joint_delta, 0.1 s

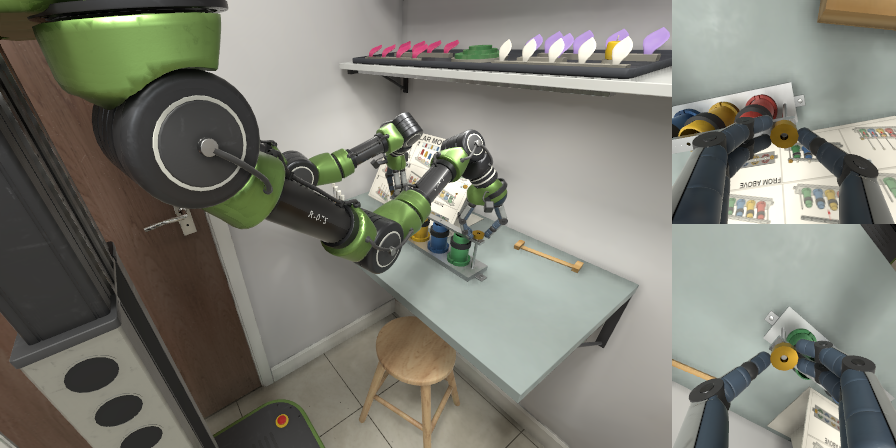R joints -11 40 70 -32 -86 -128, 724 -149 996, -1 1 -100, -70 71 2, 27, tips 0 -23 145, 12 21 146, -12 21 146. L joints -9 44 61 -39 -97 -105, 725 181 995, 0 -2 -100, 29 96 -2, 26, tips 0 22 145, 12 -21 146, -12 -21 146. Torso joints 665. Base. Camera 51 -568 1484, 43 74 -52, 84 -54 -8

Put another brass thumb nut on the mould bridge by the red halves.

R521459571634594252481t500516494i500487496m500488497 L500570369488385735482t500485493i500511496m500511496 B500500500
